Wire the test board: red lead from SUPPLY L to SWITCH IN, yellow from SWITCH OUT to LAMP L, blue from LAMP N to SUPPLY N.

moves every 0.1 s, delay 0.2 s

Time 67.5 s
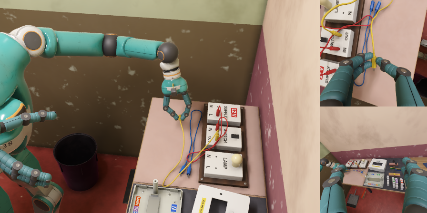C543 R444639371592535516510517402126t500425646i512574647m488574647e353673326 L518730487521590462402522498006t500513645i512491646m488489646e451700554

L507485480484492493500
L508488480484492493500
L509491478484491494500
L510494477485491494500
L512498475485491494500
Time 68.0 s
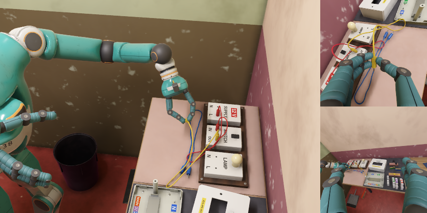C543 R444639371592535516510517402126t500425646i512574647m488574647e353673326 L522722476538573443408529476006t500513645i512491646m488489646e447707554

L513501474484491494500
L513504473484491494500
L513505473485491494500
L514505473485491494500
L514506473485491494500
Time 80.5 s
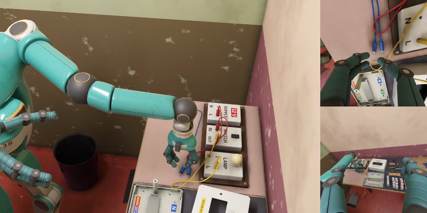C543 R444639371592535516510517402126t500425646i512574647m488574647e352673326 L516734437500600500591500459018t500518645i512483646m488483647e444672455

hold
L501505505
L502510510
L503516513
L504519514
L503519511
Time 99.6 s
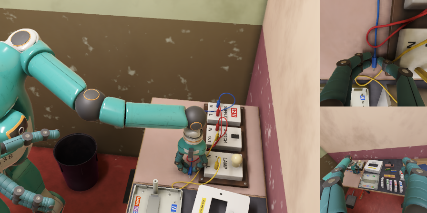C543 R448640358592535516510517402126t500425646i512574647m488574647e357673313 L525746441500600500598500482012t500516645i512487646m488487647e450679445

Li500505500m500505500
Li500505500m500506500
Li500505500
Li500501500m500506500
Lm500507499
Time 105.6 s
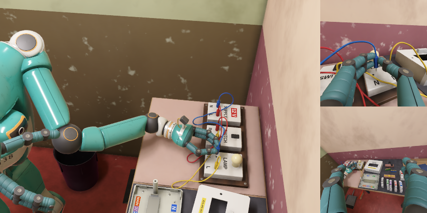C543 R448640358592535516510517402126t500425646i512574647m488574647e357673313 L545730450590502457457505410005t500517646i512496646m488495647e428710440

L500501499
hold
hold
L498502502501500500500
L497504504503500499500
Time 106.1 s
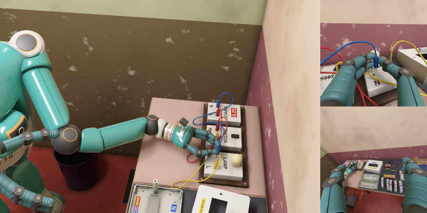C543 R448639358592535516510517402126t500425646i512574647m488574647e357673313 L545730449591501458458507410005t500517646i512496646m488495647e428711441

L498505503
L501503500
L502502499
L502502499
L501503500
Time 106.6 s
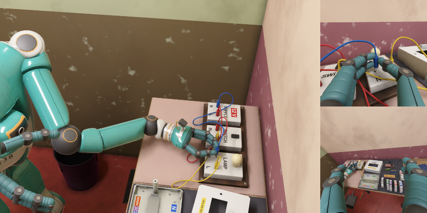C543 R448639358592535516510517402126t500425646i512574647m488574647e357673313 L545732450591501458458510410005t500517646i512496646m488495647e427712441

L501503500
L500504500
L500504500
Lt500488495i500509496m500510495
L500504500t500487495m500511495
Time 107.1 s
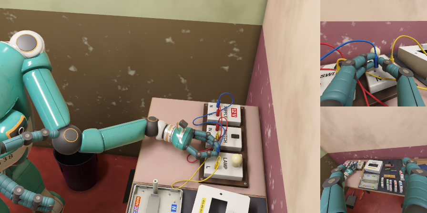C543 R448639358592535516510517402126t500425646i512574647m488574647e357673313 L545733450591501458458510410005t500517646i512496646m488495647e428712442

Lt500486494i500511495m500512494
hold
hold
L499502500
L499500500
L500496500
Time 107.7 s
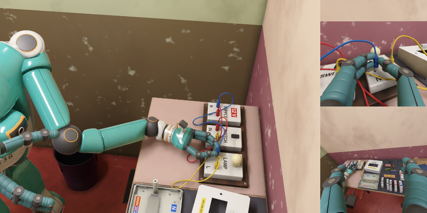C543 R448639358592535516510517402126t500425646i512574647m488574647e357673313 L545733450591500458458510410004t500517645i512496646m488495647e428712442

L500493500
L500493500t500490496i500507497m500509496
L500496500
L500498500
hold
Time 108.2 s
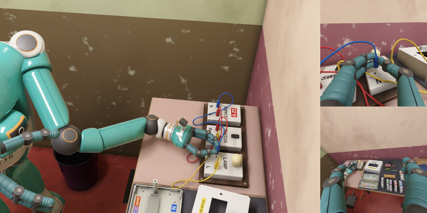C543 R448639358592535516510517402126t500425646i512574647m488574647e357673313 L545731450591501458458510410005t500517645i512496646m488495647e427712441

hold
L498502501501500499500
L497503502502500499500
L498504502
L501503501
L502504500
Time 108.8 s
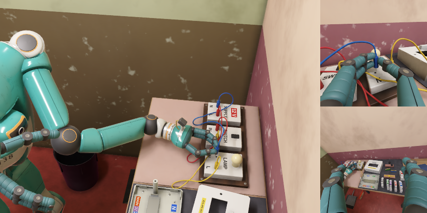C543 R448639358592535516510517402126t500425646i512574647m488574647e357673313 L544731451591501458458511410005t500517645i512496646m488495647e427712441

L502503499
L501503499
L500503500
L500504501
L500504501
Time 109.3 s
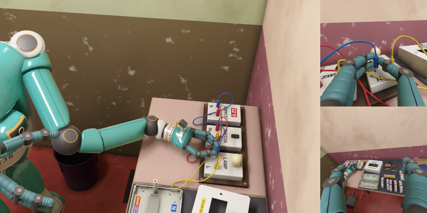C543 R448639358592535516510517402126t500425646i512574647m488574647e357673313 L545732450591501458458512410005t500517645i512496646m488495647e427713442

Lt500489496i500508496
Lt500488495i500509496m500511495
Lt500486494i500510495
Lm500512494
L500504500t500483493i500512494m500514493
L499506500502500500500t500480491i500515492m500517491
L498508501t500479490i500516492
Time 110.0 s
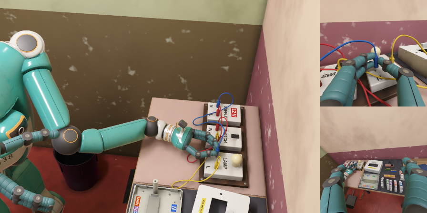C543 R448639358592535516510517402126t500425646i512574647m488574647e357673313 L545733450591500458458511410004t500517645i512496646m488495647e427713442

L499511501502500501500
L500514500502500502500e501501501
L500517501e501501501
L499520501502500503500
L499523501502500504500
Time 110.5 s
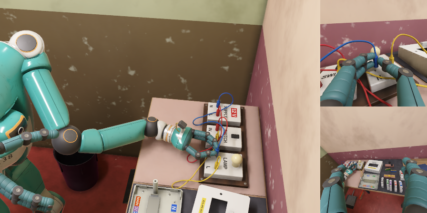C543 R448639358592535516510517402126t500425646i512574647m488574647e357673313 L545733450591500457458514410004t500516645i512496646m488495647e427713443

L499524501
L498524501
L498523500t500484493i500518491m500516492
Li500510495m500512495
Lt500491496i500511494m500512494
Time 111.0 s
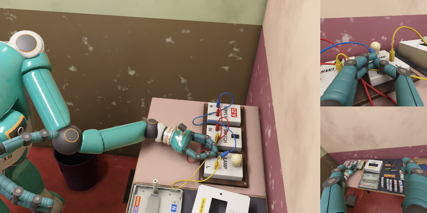C543 R448640358592535516510518402126t500425646i512574647m488574647e357673313 L544737451591502458458514410000t500507641i512500645m488499645e428715443

L500509499500500502500t500490495m500513494
Li500511494
hold
L500508498
L500506498
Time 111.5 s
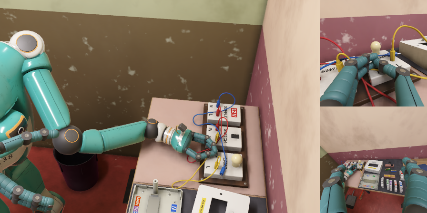C543 R448639358592535516510517402126t500425646i512574647m488574647e357673313 L545737451591502458458515410000t500506641i512502644m488501645e428714443

L499503498499500501500i500511494
L499500499499501499500m500513493
L499499499499501499500
Lt500489495
L499500499499500500500
Li500512494
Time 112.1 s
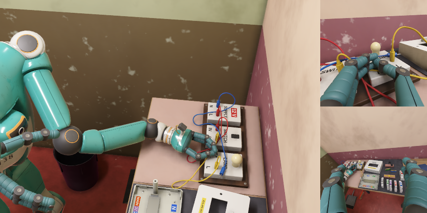C543 R448639358592535516510517402126t500425646i512574647m488574647e357673313 L545737451590502457458515411000t500506641i512502644m488501645e428714443

hold
R500500500 L500500500
L499499501t500493497i500507496m500507496
L497496501t500502501i500494500m500494500
L495493502498500503500t500510504i500484502m500484502
L493490503496500505500t500512504i500484502m500483502
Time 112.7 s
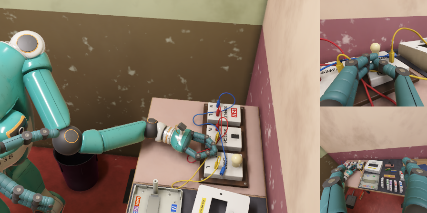C543 R448639358592535516510517402126t500425646i512574647m488574647e357672313 L544736451590501457458514410000t500506642i512502645m488502645e427714443

L491487504494499509500i500487502
L490486505492499512500t500505501
L490485505490499514500i500497500
L490487505489499516500e503478488
L492487504490498516500e505475489
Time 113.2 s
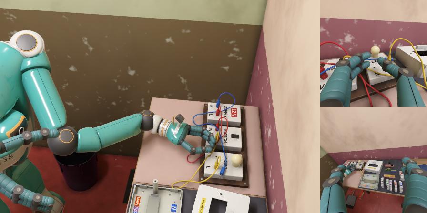C543 R448639358592535516510517402126t500425646i512574647m488574647e357672313 L540730453590509458457501410016t500517646i512485647m488484647e425710438

L495489504490497516500e506476491
L498491503490496516500
L501492502491495516500
L503492501491495515500
L504492501491494516500
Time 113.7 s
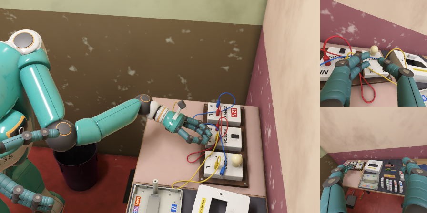C543 R448639358592535516510517402126t500425646i512574647m488574647e357673313 L536724455587524458464474410018t500518646i512484647m488483647e428698433

L504493501492494516500
L504493500492494516500
L504495501492494516500
L504495501492493515500
L504497501493492515500
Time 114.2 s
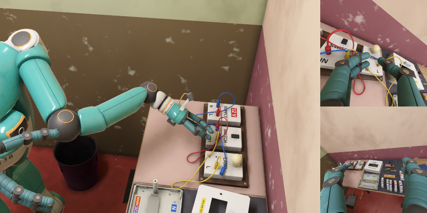C543 R448639358592535516510517402126t500425646i512574647m488574647e357673313 L538720455581544461486450414018t500518646i512484647m488483647e433685432

L504499500494490515500
L504501500495489514500e505478501
L504502500496488514500
L504502500496488514500
L505503501496487514500
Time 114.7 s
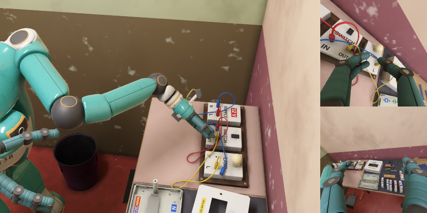C543 R448639358592535516510517402126t500425646i512574647m488574647e357673313 L540719456573559466512440421018t500518646i512484647m488483647e437674433

L505503500496487514500
L505503500496487513500
L506503500497486511500
L507503499499485510500
L508503498500483509500
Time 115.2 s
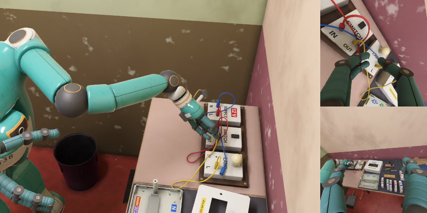C543 R448639358592535516510517402126t500425646i512574647m488574647e357673313 L542721456561576477547442434018t500518646i512484647m488483647e441665435

L508503498500483508500
L508504498501483507500
L509505498501482507500
L507507498501482506500
L505508498501483506500
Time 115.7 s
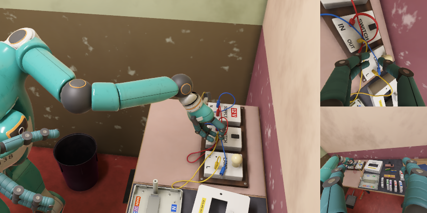C543 R448639358592535516510517402126t500425646i512574647m488574647e357673313 L546723456552585494573451452018t500518646i512484647m488483647e444665438

L504508499501485504500
L502508500501488502500
L500507499501492501500
L500503499501496500500
L500501500500498500500
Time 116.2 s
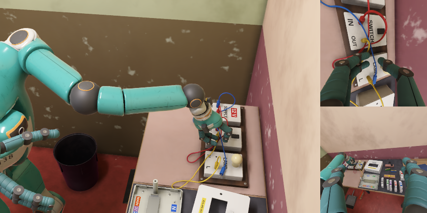C543 R448639358592535516510517402126t500425646i512574647m488574647e357672313 L549727456544589509588460475018t500518646i512484647m488483647e449670442

L500501500
hold
hold
L503500500
L507499501
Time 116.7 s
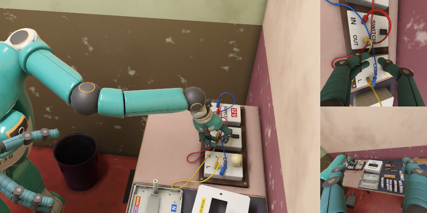C543 R448639358592535516510517402126t500425646i512574647m488574647e357672313 L549728455543589512589460478018t500518646i512484647m488483647e449671442

L509501502
L509503502
L506507501
L503510501
L501512500
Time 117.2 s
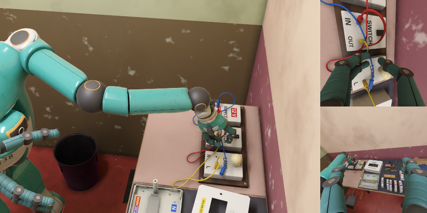C543 R448639358592535516510517402126t500425646i512574647m488574647e357673313 L552729456543590512589460478018t500518646i512483647m488483647e452672446

L501511499i500499500e501503502
L500509499e501501501
L500506500i500499500
hold
hold
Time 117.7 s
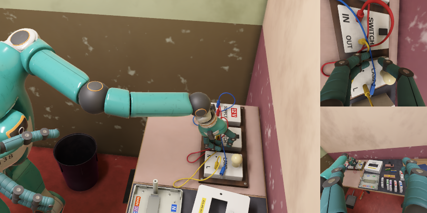C543 R448639358592535516510517402126t500425646i512574647m488574647e357672313 L553734456543589512589460478018t500518646i512484646m488483647e453674447

Li500498500
hold
Lt500495500i500503501m500505500
Li500503501m500506500
Lt500495500i500504501
Lt500495500i500505500m500506500
Lt500495500i500505500m500506500
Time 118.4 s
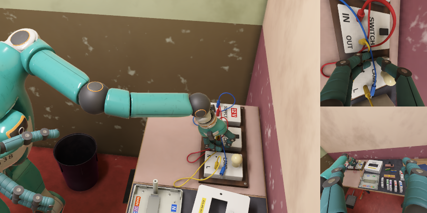C543 R448639358592535516510517402126t500425646i512574647m488574647e357673313 L553734456543589512589460478012t500515646i512486647m488486647e453674447

Lt500495500i500505500m500506500
Lt500495500i500505500m500506500
L500498500499502501500t500494500i500505500m500506500
L499495501498504501500t500493499i500506500m500507499
L499490502497507501500t500498499i500506500
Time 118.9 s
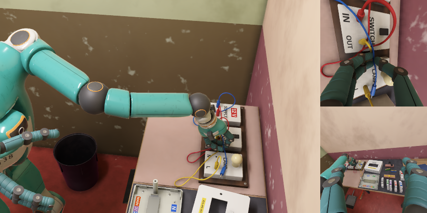C543 R448639358592535516510517402126t500425646i512574647m488574647e357673313 L553734456543590511589460478000t500509646i512492647m488494648e453674447

L497487502496509502500i500508499
L496482504494511503500t500492497i500506497m500507497
L496478504494512504500t500488495i500507496m500509496
L496475504495512505500t500485494i500508495m500511495
L494474505495512506500
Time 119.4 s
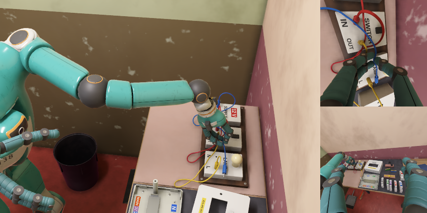C543 R448639358592535516510517402126t500425646i512574647m488574647e357673313 L551727457540591498586461467000t500509647i512494648m488496648e454668447

L491476504496511506500m500510495
L487480504498509506500e503479506
L481486503500508506500e497483499
L476492502501508506500
L472498501503507506500
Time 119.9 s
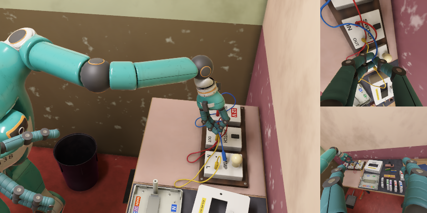C543 R448639358592535516510517402126t500425646i512574647m488574647e357673313 L546715459529594485582467453000t500506646i512494647m488497648e456657451

L471501501504507506500
L475501501503506505500
L480500501502504504500
L487501501502502503500
L494500501501501502500
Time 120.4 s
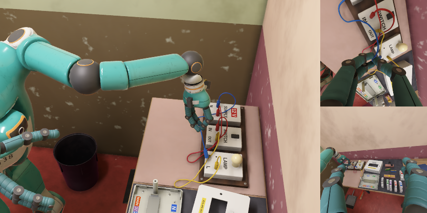C543 R448639358592535516510517402126t500425646i512574647m488574647e357673313 L532714460518597487578477441000t500506646i512494647m488497648e450654445

hold
L500500500
hold
hold
hold
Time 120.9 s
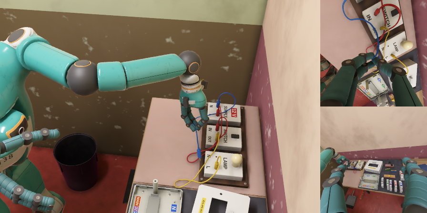C543 R448639358592535516510517402126t500425646i512574647m488574647e357672313 L529715460516598488578480440000t500506646i512494647m488497648e449653444

hold
hold
hold
hold
hold
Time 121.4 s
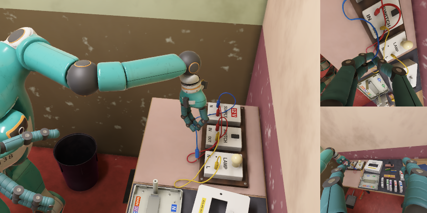C543 R448639358592535516510517402126t500425646i512574647m488574647e357672313 L529715460516598488578480440000t500506646i512494647m488497648e449653444

hold
hold
L495502498501503501500
L488504497503506502500
L478506494505510504500e488499488
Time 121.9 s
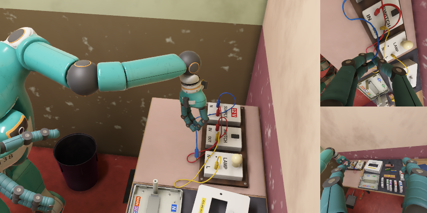C543 R448639358592535516510517402126t500425646i512574647m488574647e357672313 L529715460516598488577480440000t500506646i512494647m488497648e449653444

L471507492506513505500
L467509491506515506500
L466511492506515507500
L470515494506513506500
L476518496505510504500
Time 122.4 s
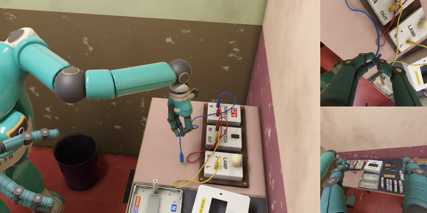C543 R448639358592535516510517402126t500425646i512574647m488574647e357673313 L517718457507600494565491425000t500506646i512494647m488497648e442654437

L485521500503506502500
L493523505e498508498
L499524509500500501500
L503522511
L504521511
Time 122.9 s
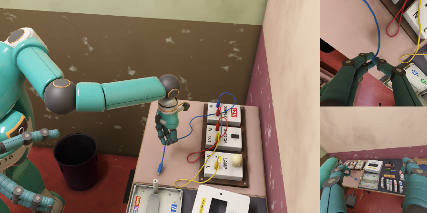C543 R448639358592535516510517402126t500425646i512574647m488574647e357673313 L506730456500600501553500415000t500506646i512494647m488497648e435660432

L504520511
L504519509
L504517509
L503515508
L502512506
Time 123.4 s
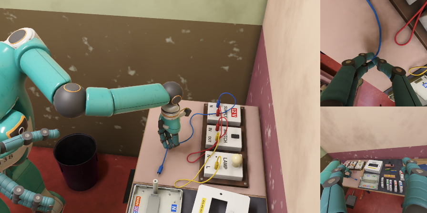C543 R448639358592535516510517402126t500425646i512574647m488574647e357673313 L508741462500600500553501415000t500506646i512494647m488497648e440665434

L501508503
L501504502t500489495
Lt500495496i500504497m500504497
Lt500505499i500496499m500494499
Lt500511499i500490499m500487499
